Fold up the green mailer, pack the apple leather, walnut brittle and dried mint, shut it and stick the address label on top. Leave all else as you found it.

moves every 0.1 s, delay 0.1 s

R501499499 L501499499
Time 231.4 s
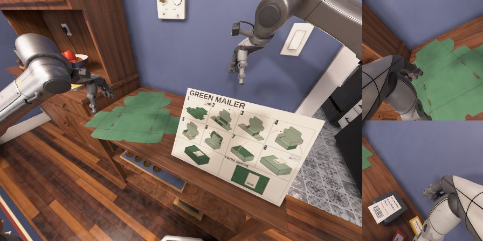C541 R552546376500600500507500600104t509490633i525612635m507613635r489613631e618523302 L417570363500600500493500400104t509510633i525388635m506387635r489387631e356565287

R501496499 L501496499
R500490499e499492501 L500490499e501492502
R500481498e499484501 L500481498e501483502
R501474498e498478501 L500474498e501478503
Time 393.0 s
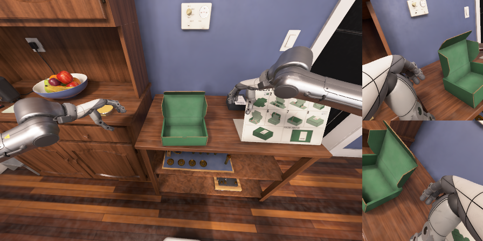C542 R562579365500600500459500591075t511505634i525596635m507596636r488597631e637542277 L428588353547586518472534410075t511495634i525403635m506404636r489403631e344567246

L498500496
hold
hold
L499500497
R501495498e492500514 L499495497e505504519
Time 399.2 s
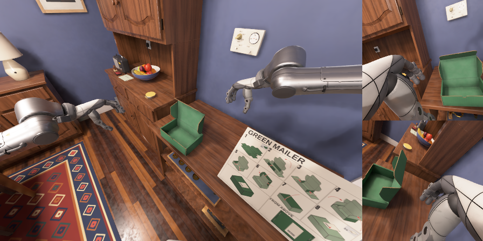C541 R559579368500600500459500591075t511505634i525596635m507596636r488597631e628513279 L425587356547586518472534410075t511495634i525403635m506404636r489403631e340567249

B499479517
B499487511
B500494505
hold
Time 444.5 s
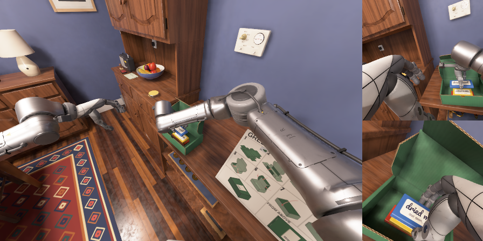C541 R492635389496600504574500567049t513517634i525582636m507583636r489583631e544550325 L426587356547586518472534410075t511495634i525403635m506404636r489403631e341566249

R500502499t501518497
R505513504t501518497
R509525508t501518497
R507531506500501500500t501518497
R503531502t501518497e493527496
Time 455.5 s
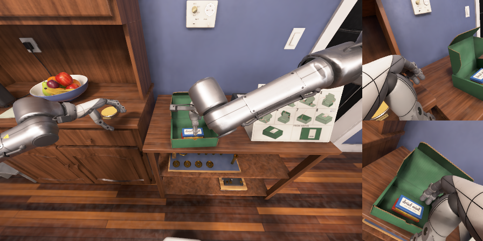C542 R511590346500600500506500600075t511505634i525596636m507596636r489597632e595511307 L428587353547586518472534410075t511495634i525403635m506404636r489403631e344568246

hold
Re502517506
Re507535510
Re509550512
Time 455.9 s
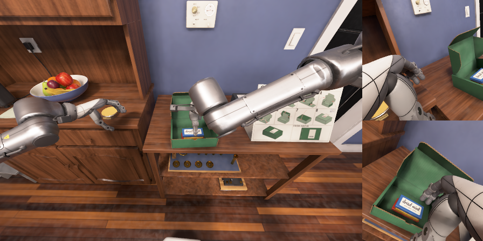C542 R511590346500600500506500600075t511505634i525596636m507596636r489597632e595512307 L428588353548586518472534410075t511495634i525403635m506404636r489403631e344568246

R500502498e508556512
R500502498e507557510
Re504558508 L499500497
Re501561507
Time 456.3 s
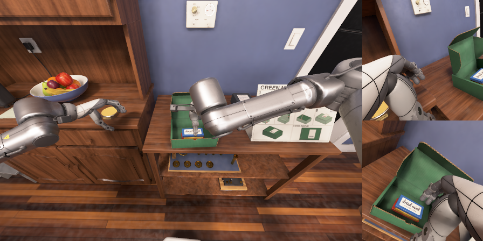C542 R511590346500600500506500600075t511505634i525596636m507596636r489597632e599530311 L428588353547586518472534410075t511495634i525403635m506404636r489403631e344568246

Re496563505
Re494552503
hold
hold
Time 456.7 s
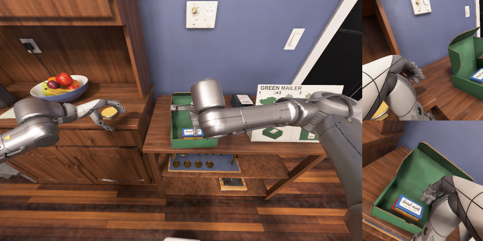C542 R511591346500600500506500600075t511505634i525596636m507596636r489597632e598551313 L428588353548586518472534410075t511495634i525403635m506404636r489403631e344568245

hold
hold
R503500499501499501500t500501500i500501500
R519497505501494505500t501504500i500498500m499496500r500497500
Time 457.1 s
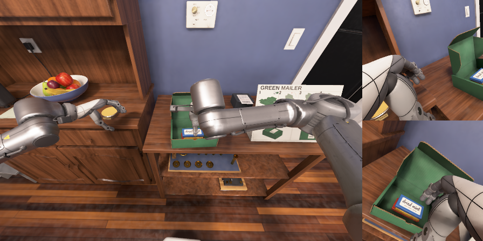C542 R511590346500600500506500600075t511505634i525596636m507596636r489597632e598553313 L428588353548586518472534410075t511495634i525403635m506404636r489403631e344568246

R537494511502489510500t501505500i500496500m499495500r500496500 L502499500500500500500t500497500i500503500m500502499r500502500
R548493514502487513500t501505500r500496500 L515496511500503498500t501494500i500507500m500505499r500506500
R550493514503486513500i500496500m500497500r500496500 L528493524499506497500
R549493516503486513500t500503500i500499500m500498499 L533492532498508496500t500495500m500501500
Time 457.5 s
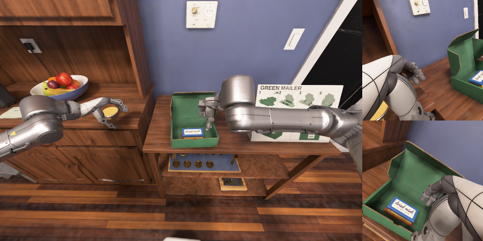C542 R522588350489599502493498600066t512510634i525593636m506592636r489593632e616555301 L431587355549586517471534411070t512492634i525406635m506406635r489406631e345569249

R548493517502486513500t500511500i499495500m500496499 L534491534498508495500t501485499i500508500m500504500
R547492516502486514500t500501500i500499500m500500499 L534490532499508495500t500497500i500502500m500501500
R546492518503486514500t500498500m500501500 L535490532499508495500t500502500i500499500
R541492525503487514500 L536490532499508495500
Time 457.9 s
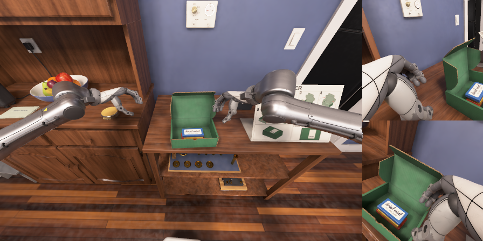C542 R542585358469595500471491595057t513516634i525589636m506589635r489591632e636554279 L446583370556582507462534414054t513482634i525413635m506410635r489409631e352573271

R532491535503487514500 L536491533499507495500t499504500
R520491543503487514500 L536492533499507495500
R511492546503487513500 L536495530499507495500
R506493546503487513500 L539503521500508495500
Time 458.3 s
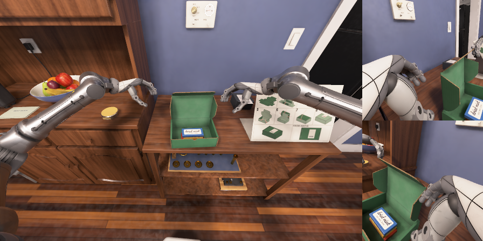C542 R553581373452588495456481588062t512512634i525590636m506590635r489591632e639553274 L461579384562578498454534418062t512488634i525410635m506410635r489409631e365576290

R503494544503487513500 L542514510500507495500
R492503534504487513500 L542523499499505496500
R479513521504487512500 L538525493500503498500
R468523504502491508500 L523518493500501499500
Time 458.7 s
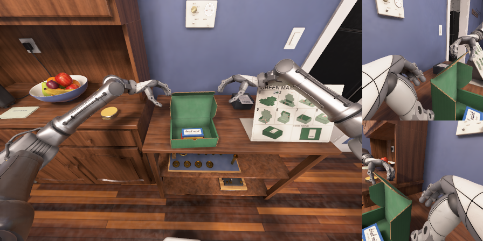C542 R551580390438578488444468577062t512512634i525590636m506590635r489591632e627562289 L478586387566575491448536422062t512488634i525410635m506410635r489409631e378582301

R465526493501496504500e469523522
R476518491501499502500 L500500497
hold
hold
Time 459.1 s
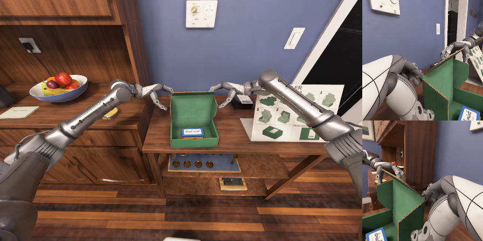C542 R540588389434574484441463572062t512512634i525590636m506590635r489591632e620571294 L482589386566574490448536422062t512488634i525410635m506410635r489409631e381585302

hold
R499500496501504502500t500502500i500499500m500499500r500498500 L501501496502497497500t500498500i500502500m500501500r500502500
R497501492503506505500t500504500r500496500 L502502492503494494500t500495500i500503500r500505500
R497501490503507507500t501517498i499491499m500495499r500496500 L502502489504492493500t501483499i499509500m500504500
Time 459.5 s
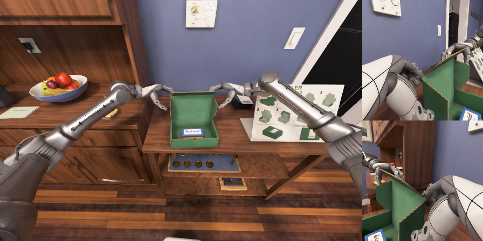C542 R540589388433573487444462574061t512513634i525590636m506590635r489590632e621571292 L483589386568573493451539422061t512487634i525411635m506410635r489410631e381586301

R497500491503508508500t500502500i500498500m500498500r500498500 L503502490504492493500t500498500i500503500m500502500r500502500
R498501492503508508500t500501500i500496500m500496500r500496500 L503503491503492493500t500499500i500503500m500505500r500503500
R497502491504507508500t500497501i500498500m500496501 L503503490504492492500i501501500m500504500r500503500
R497503487507506508500 L504504486507494492500m500504500
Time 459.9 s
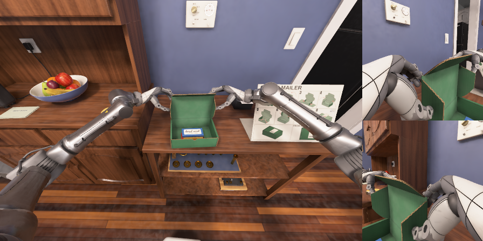C542 R538589386424565497457453577051t513518634i525585636m506586635r489585632e625576286 L484589383575566505465547419050t513481634i525416635m506414635r489415631e380596295

R498504484510505508500t501510499i500494499m500498500 L504505483511495493500t500493500i500504500m500501500
R500505484511503506500t502521496i499489498m500496499r500496500 L503506483512498495500t501486498i499508499m500502499
R501505486511500504500t502522495i499488498 L503506484512501497500t501483497i499510499m500503499r500505500
R501504487511499503500t500511498i500491499m500496499 L502506486511502499500t500491498i500505499m500502500
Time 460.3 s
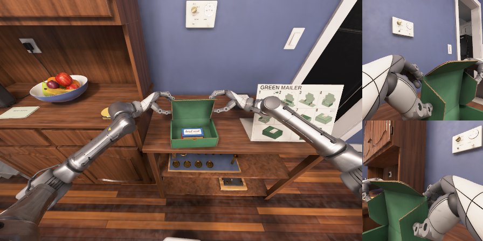C542 R537590381419557510466439572034t515530633i524579635m506581635r489582632e628585278 L484590378580557519474561425038t515473633i524421635m506417634r489417631e384611286

R500505487511498503500t498499501i500495500m500497500r500495500 L502506486511503499500t499497500i500504500m500503501r500507500
R500507486512497502500t497495502i501497500r500494500 L502507485512503499500t499502501i500502500r500505500
R500508485513497502500t497495502r500494500 L502508485512503499500t499503501i500501500r500504500
R500509485513497502500t497496501r500496500e475532501 L502509484512504500500t499503501i500501500m500502500r500504500
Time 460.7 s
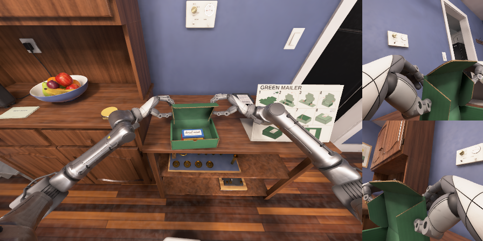C542 R538592377417553516466429561028t516533633i524576635m506578634r489576632e626596272 L485592374581553525472572436029t516468632i524425635m506420635r489424631e382614280

R500509486513496502500t498498500i500498500 L503509484513504500500t498507501i500497501m500498500r500499500
R500510487513496501500t498498500i500499500 L503510485513505500500t499502501i500500501m500501500r500502500
R500511487513496500500t499499500 L504511485513505500500t499507500i500495500m500497500r500495500
R500512488513496500500t499500500i500499500 L502510486513505501500t499505500i500496500r500494500
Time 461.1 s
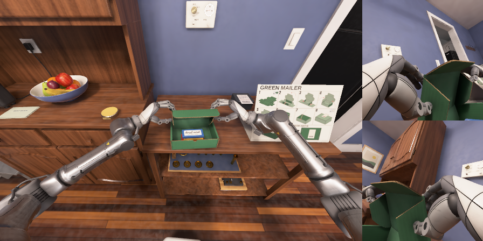C542 R538596371415547522465417543032t515528634i525577635m506578634r489573632e620608267 L485596369582548531469583454035t515474634i524423636m506421635r489426631e377611277

R500512488513495500500t500501500i500499500r500501500 L502511486512505501500t499506500i500495500r500492500
R500514487515494500500t500501500i500500499m500501500 L501512487513505502500t499504500i500497500m500498500r500494500
R501514488515494498500 L501514487513505503500m500499500r500497500
R501509491507498493500t500499500i500499500r500501500 L501509489506503508500t500503500i500498500m500498500r500498500
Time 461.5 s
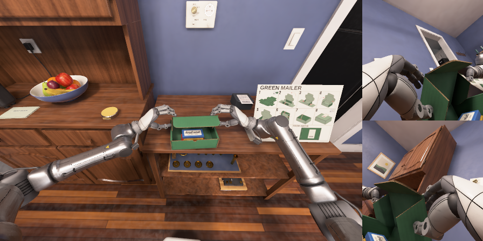C542 R539601367413543526463410523033t515529634i525579635m506578634r489573632e613617264 L485601364583543535465590473046t514480634i524418635m506418635r489417631e369599279

R501502495498501487500t500498500i500499500m500502500r500502500e514479514 L502502492497499513500m500499500
R501498496493504483500t499493500i500503500m500505500r500506500 L503497493491497515500i500498500m500499500r500498500
R502497496492505483500i500501500m500502500r500504500 L502498494490496515500t500502500m500499500
R502497497492505483500t499492500i500503500m500504500r500506500 L501497495490496515500
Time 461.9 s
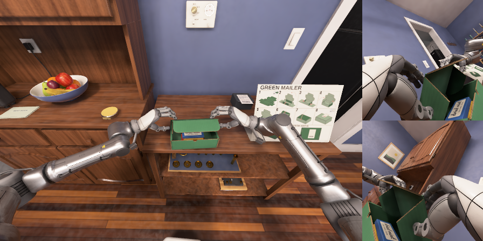C542 R539602365423558526448419526041t514525634i525582635m506582635r489577632e620611264 L484602362574559534450581469050t513482634i525416635m506416635r489416631e367599278

R501497498492505483500t499496500r500505500 L501497496490495516500i500499500m500498500r500499500
R501497497493505483500t499495500i500505500m500506500r500507500 L501497496491495516500r500499500
R500497497493505483500t500498500i500503500m500503500r500504500 L501497496491496515500t500501500i500498500r500498500
R500496497493505483500t499497501i500504501m500503501r500504500 L501497496491496515500
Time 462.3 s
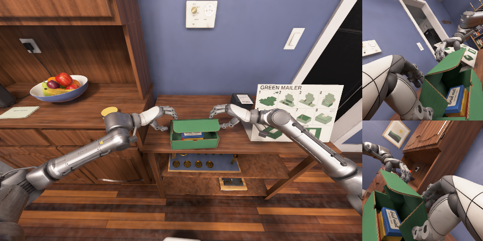C542 R540602364438575523434434537050t513519634i525586635m506585635r489583632e631595266 L484602362559575530438565456052t513483634i524415635m506415635r489415631e371601280

R499496497493505483500t499497501i500503501 L501497497491496516500t500502500i501499500m500499500
R498496497493505483500t500498500m500500501e494473528 L502497497491496516500
R498497497493504485500m500499500e491478528 L502498497491496515500
R499504493496503490500i500499500 L502504493494497510500
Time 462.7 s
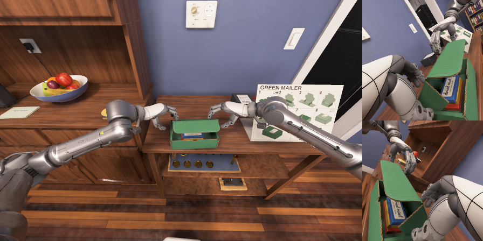C542 R541601363462591517423459548057t513515634i525591636m506587636r489587632e634581272 L483601361536591521428542444056t513485634i525413635m506413635r489413631e372592290

R500512489t500499500i500498500 L501512489
R500516488i500497499 L501517487
R500513491500500500500 L500514490
R500498501i500497499 L500499501i499502500
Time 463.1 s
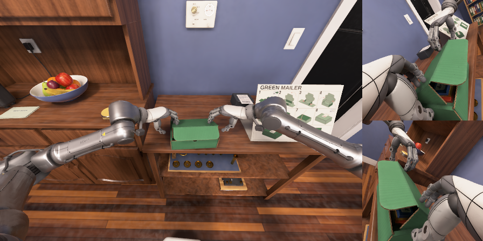C542 R541605360467593515422464551057t513515634i525590635m506587635r489587632e635579272 L484605357530594518427535441056t513485634i525412635m506413635r489413631e373591292

R499481511 L500482512
R498472520 L499473520
R498473524 L498473523
R498475525 L498475525
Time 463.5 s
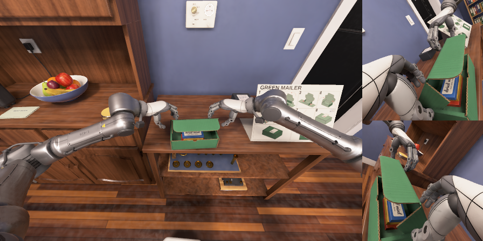C542 R541598366467593515421465551056t513515634i525588635m506587635r489587632e634576275 L483598363530594518427535441056t513485634i524413635m506413635r489413631e374587295

R499478524i500500501 L499478524
R499486515i500499501 L499486515
Li501499500
Ri500499500
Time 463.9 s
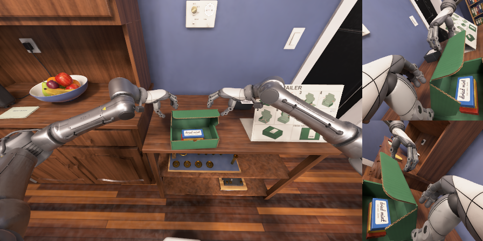C542 R540591374467593514421465551056t513515634i525587636m506587635r489587632e630572283 L483591371530594518427535441056t513485634i524414635m506413635r489413631e376578300

hold
hold
hold
R500501500 L501502499
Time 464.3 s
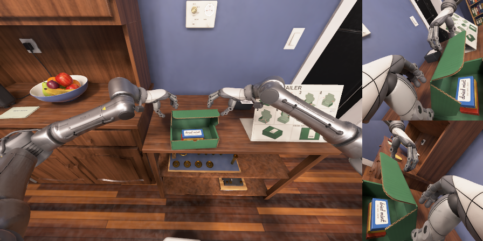C542 R540591374467593515421465551056t513515634i525587636m506587635r489587632e630572283 L483591371530594518427535441056t513485634i525413635m506413635r489413631e375578301

R501501500 L501502500
L501501499
hold
hold
hold
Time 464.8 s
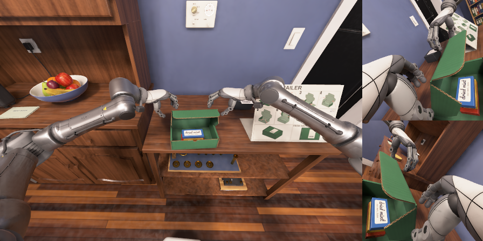C542 R541591374467593515421465551056t513515634i525587636m506587635r489587632e629572283 L483591371530594518427535441056t513485634i525413635m506413635r489413631e376579301

R495488492498503498500t499497500i500504500m500503500r500504500 L490504513502502500500t500497500i499502500m500501500r500501500
R491476485495507496500t499493500i500507500m500507500r500507500 L481507527503505500500t500492500i499504500m500502500e506496507
R490473485493511494500t498490500i500510500m500510500r500510500 L476508531506509500500t500498500i500501500m500501500
R491478488491513493500m500508500r500508500 L478507528508513500500t500501500
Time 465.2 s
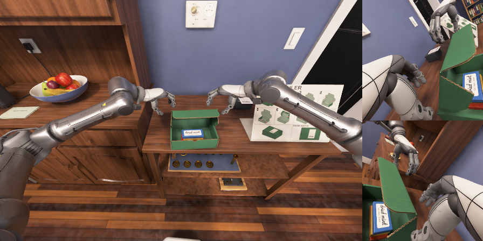C542 R538585371472595512424470557065t512510634i525592636m506591635r489592632e630568284 L478593379531593519424536446050t513481634i524416635m506415635r489414631e375578300

R493482490490514492500 L481508527509514500500
R493483491490514491500 L486510526510514500500
R491483491489515491500 L498517521510515500500
R488484492490515492500 L510522514510515500500
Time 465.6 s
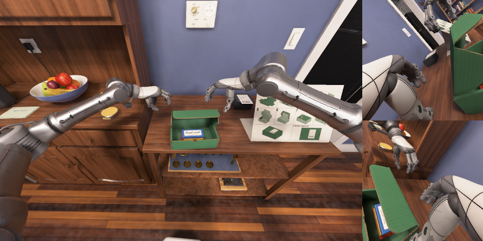C542 R536578367485599503435488575077t511504634i525597636m506598635r489598632e628559289 L472597391536590524415542468053t513483634i525414635m506415635r489414631e374574301

R484487493490514492500 L519524508510515500500
R482491496490514492500 L522524505510514501500
R479495499490514491500 L523524503510514501500
R478499501490514491500 L524525503509514501500
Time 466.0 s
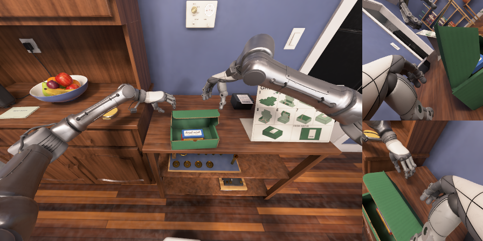C542 R530573365495599490452507588077t511504634i525597636m506598635r489598632e619550298 L480606395542587528411545493053t513483634i525414635m506415635r489414631e383581306

R478501502490514492500 L526526502507511500500
R478502503490514492500 L530527501505508500500
R479502503490514492500 L534528495
R478502502490514492500 L535525489502501501500
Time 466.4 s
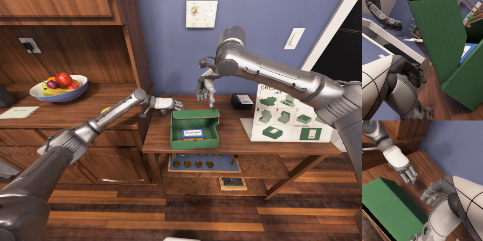C542 R522574366503597475473525593077t511504634i525597636m506598635r489598632e605543308 L492617396546584529412545510053t513483634i525414635m506415635r489414631e395588310

R479504501490514491500 L522516490
R480508499490513492500 L508505495
R484522492494509495500
R490534486498504498500
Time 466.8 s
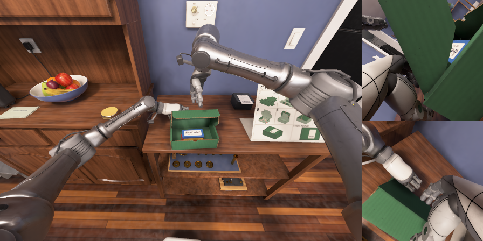C542 R514576366508591460495541591077t511504634i525597636m506598635r489598632e589539316 L500623393546584529411545511053t513483634i525414635m506415635r489414631e401593310

R497527488
R500511494500500500500
hold
hold
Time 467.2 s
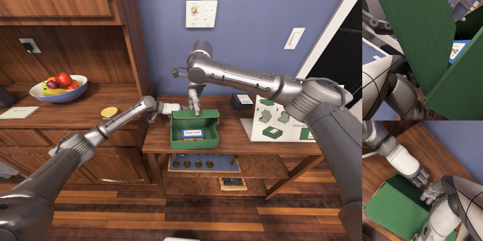C542 R512585363508591459497541591077t511504634i525597636m506598635r489598632e588544316 L500623393546584529411545511053t513483634i525414635m506415635r489414631e400593310

hold
hold
R500499497 L500499499
hold
hold
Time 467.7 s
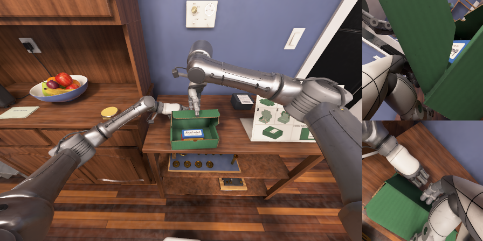C542 R512585363508591459497541591077t511504634i525597636m506598635r489598632e588544316 L500623393546584529411545511053t513483634i525414635m506415635r489414631e400593310

L500499499
hold
hold
R500509495504500501500e498509501 L500499494500499500500
R500517491508500502500 L499499491
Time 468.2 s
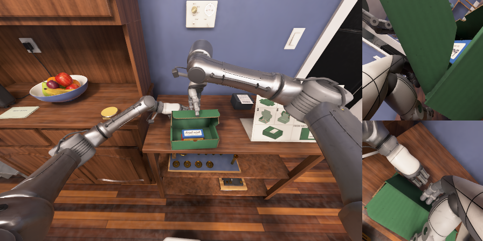C542 R512585363508591459497541591077t511504634i525597636m506598635r489598632e588544316 L500623393546584529411545511053t513483634i525414635m506415635r489414631e401593310

R501518489511500502500 L499500492
R501513490512500503500
R501512491513500503500t500504500i500499500m500499500
R501512491513501503500t500509500i500496500m500498500
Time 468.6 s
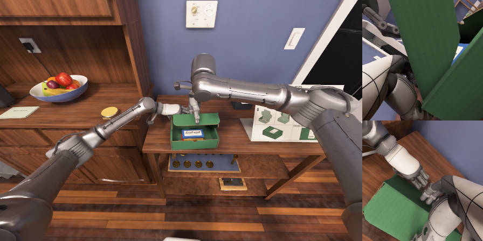C542 R512591361506596472496528596078t511503634i525597636m506598635r489598632e594548314 L499623392546584530411545510053t513483634i525415635m506415635r489414631e399593309

R500515494514501503500t500513500i500494500m500496500
R500518497514500503500t500508500i500496500r500494500
R500520500512500502500t500507500i500496500m500496500r500491500
R500520504509500502500t500504500i500498500m500498500r500493500
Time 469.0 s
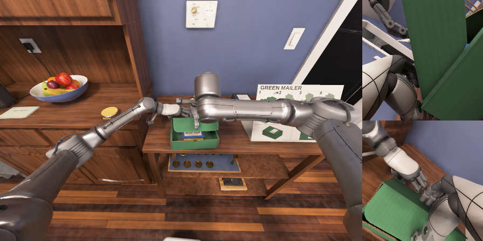C542 R512597360501600494495506600068t512509634i525592636m506594635r489595632e599555312 L499623392546584529411545510053t513483634i525415635m506415635r489414631e399593310

R499520508506500501500t500502500i500499500m500501500r500502500
R499520510t500501500i500502500m500502500r500508500
R500519508502500500500t500501500m500503500r500508500
R500517504503500501500i500501500m500501500r500504500
